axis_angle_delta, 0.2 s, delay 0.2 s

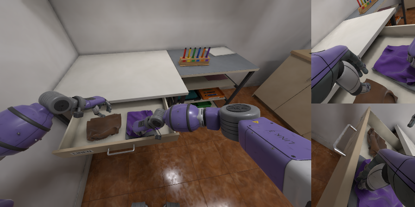R 442 91 726, 14 1 -99, 2 100 2, 0, tips 13 40 126, 23 52 126, 3 52 127, -12 47 122. L 490 270 874, 2 -9 -100, -90 43 -6, 22, tips 15 -28 124, 24 -65 126, 6 -66 125, -10 -40 66. Base. Head 0 49. Camera 158 0 1329, 66 0 -75, 0 -100 0

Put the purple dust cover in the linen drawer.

right position: 0.2 -0.4 0.4; thumb: 0.4 2.7 -1.1; index: -0.3 -1.5 -0.6; middle: 0.1 -0.9 -0.4; ring: 0.0 0.0 0.0
left position: 0.0 0.0 0.0; gripper: 2.2; thumb: 0.0 0.1 0.0; index: 0.0 0.0 0.0; middle: 0.0 0.0 0.0; ring: 0.0 0.0 -0.1
base: 0.0 0.0 0.0
